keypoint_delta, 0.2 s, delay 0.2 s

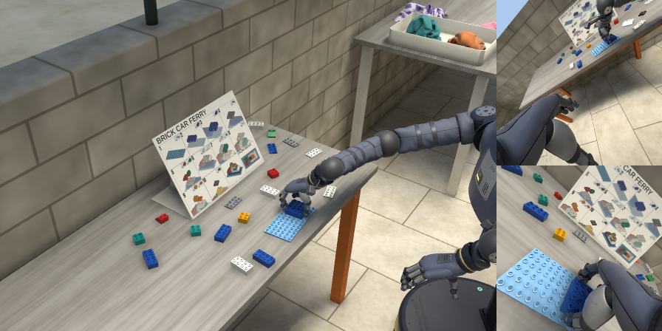R 156 1152 1394, -1 100 0, -86 -1 52, 57, tips 15 8 124, 24 81 125, 7 81 125, -10 43 56, -22 42 51. L 452 1012 921, -1 100 0, 91 1 -42, 96, tips 15 12 123, 21 -106 124, 4 -106 125, -13 -107 122, -28 -104 102. Base. Camera 1177, 0 57 82, 100 0 0

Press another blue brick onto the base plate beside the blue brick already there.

R500502500490500506512501493t499499500i500501500m500501500r500500500l500500500 L497501500501500500501501500 B500500500
